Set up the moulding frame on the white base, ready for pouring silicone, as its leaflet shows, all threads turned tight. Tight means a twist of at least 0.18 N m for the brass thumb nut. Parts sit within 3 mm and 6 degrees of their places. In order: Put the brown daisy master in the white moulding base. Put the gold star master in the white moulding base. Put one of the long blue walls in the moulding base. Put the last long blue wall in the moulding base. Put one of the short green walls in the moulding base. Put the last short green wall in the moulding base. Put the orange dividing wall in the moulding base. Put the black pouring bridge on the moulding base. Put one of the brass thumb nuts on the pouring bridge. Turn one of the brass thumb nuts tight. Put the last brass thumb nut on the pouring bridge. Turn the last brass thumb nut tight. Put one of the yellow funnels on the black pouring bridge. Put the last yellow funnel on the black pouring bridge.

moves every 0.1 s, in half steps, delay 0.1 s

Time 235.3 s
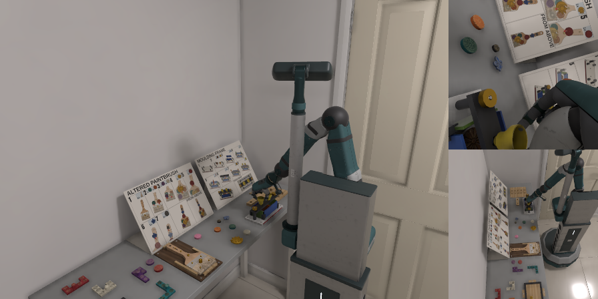C519 R541691602512592537405500530018t515524624i515569625m507545562e603573538

R501510499
R501510499
R501508499
hold
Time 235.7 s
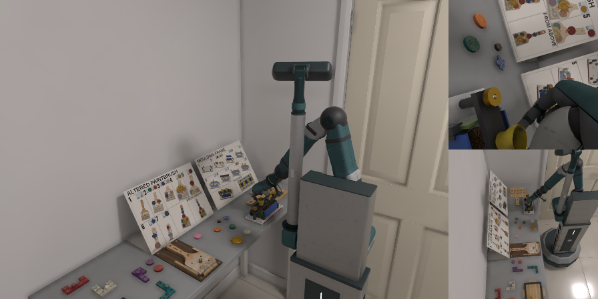C519 R541693602512592537405500530018t515524624i515569625m507545562e602574539

Rt502507498
hold
hold
Rt501506500i501494499
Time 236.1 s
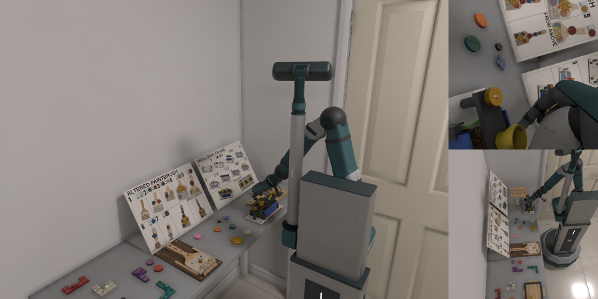C519 R541693602512592537405500530018t516524624i515569625m507545562e602574539

Rt500502500i500498500
Rt500499500i500501500
Rt500497500i500503500
Rt500495500i500505500
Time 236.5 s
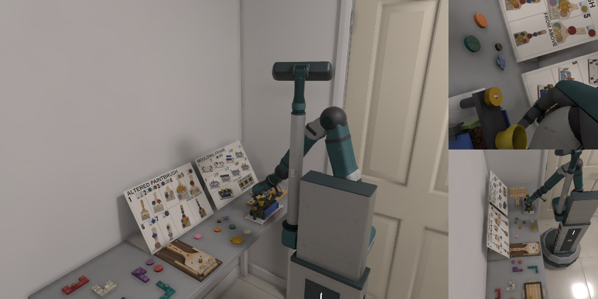C519 R541693602512592537405500530021t516522624i515571626m507545562e602574539

Rt499493500i500507500m500499505
Rt500495500i500505500m500499506
Rt500498500m500501507
Rm500500506
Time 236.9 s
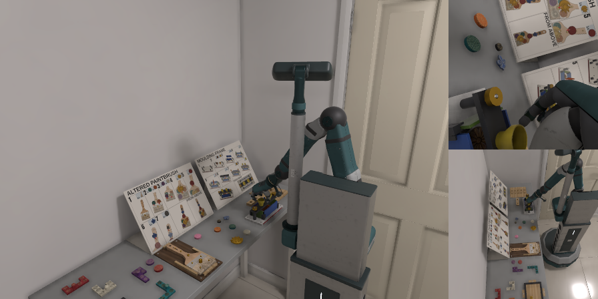C519 R541693602512592537405500530029t515516624i515577626m507544568e602574539

Rm500500505
R500498500m500499504
R500484500
R500464500t500494500i500505500
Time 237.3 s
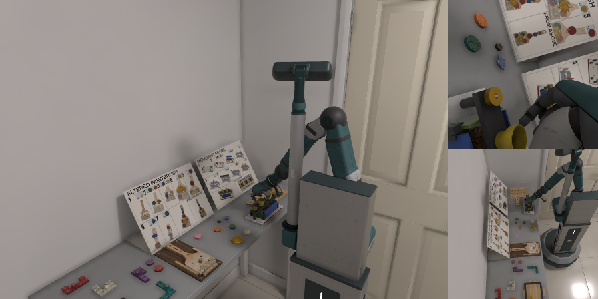C519 R541692602512592537405500530029t515517624i515578626m507543574e603573538

R501442499t500488500i500512500
R500424500
R500414500
R500414500
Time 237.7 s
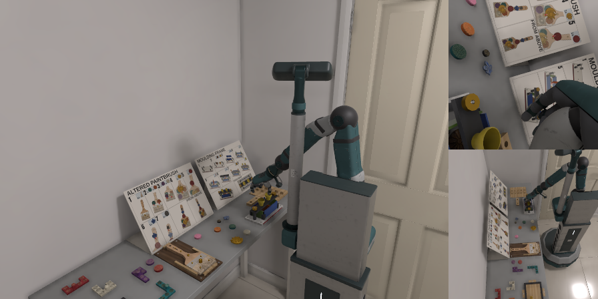C519 R541677602512592537405500530046t515505624i515589626m507543574e612571529

R500430500
R500454500
R501478501
hold
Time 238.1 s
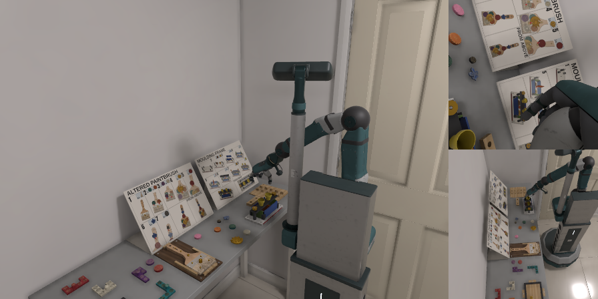C519 R541666602512592537405500530047t515505624i515589626m507543574e617571524

hold
R500500500
hold
hold
